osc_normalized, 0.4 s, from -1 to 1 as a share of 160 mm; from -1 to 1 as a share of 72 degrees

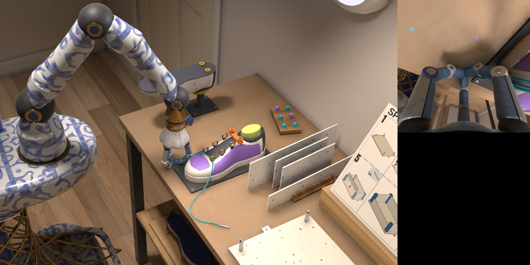R 419 -171 1, -6 -1 -100, 6 -100 1, 0, tips 0 -6 133, 8 4 133, -5 3 134. Base. Camera -128 -1460 1313, 34 69 -65, 90 -43 2

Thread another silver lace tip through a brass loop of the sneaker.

[-0.009, 0.004, 0.013, 0.004, -0.022, 0.027, 1.00, 0.000, 0.000, 0.000, 0.000, 0.000, 0.000, 0.000, 0.000, 0.000, 0.000, 0.000, 0.000]
